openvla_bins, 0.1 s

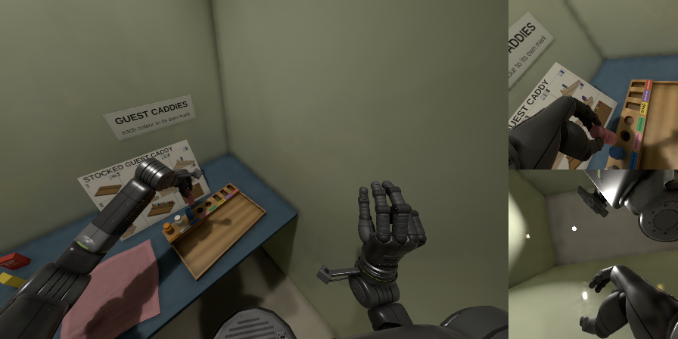R 221 41 318, -2 -97 24, -15 -24 -96, 50, tips 15 14 124, 24 79 125, 6 80 125, -10 40 66, -22 39 59. L -263 86 663, -1 74 68, 12 67 -73, 15, tips 15 -29 124, 24 -60 126, 6 -58 125, -10 -43 56, -22 -41 51. Base. Head -9 43. Camera 688, 0 -74 -68

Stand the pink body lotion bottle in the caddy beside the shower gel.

128 128 128 128 128 128 133 128 128 128 128 128 128 128 128 128 128 128 128 128 128 128 130 134 137 128 128 128 1 128 128 128 128 128 128 128 128 128 128 128 128 128 128 128 128 128 128 128 128
